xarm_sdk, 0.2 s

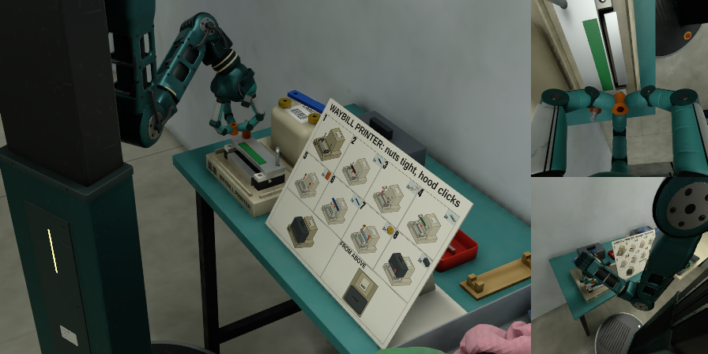R 333 -22 125, 0 1 -100, -44 90 1, 15, tips 0 -15 135, 14 8 135, -14 8 135. Base. Camera -841 -956 994, 68 49 -55, 59 -81 0
arm.set_servo_cartesian([333.2, -21.8, 125.0, 179.5, 0.1, -154.2])
arm.set_gripper_position(84)
arm.move_thumb(0.0, -15.0, 134.9)
arm.move_index(14.1, 8.1, 135.0)
arm.move_middle(-13.6, 7.8, 135.2)
base.move(0.0, 0.0, 0.0)

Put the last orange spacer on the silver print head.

arm.set_servo_cartesian([330.2, -71.6, 139.8, 180.0, 0.2, -159.7])
arm.set_gripper_position(0)
arm.move_thumb(0.0, -11.9, 133.3)
arm.move_index(7.9, 4.6, 130.8)
arm.move_middle(-6.5, 3.3, 130.6)
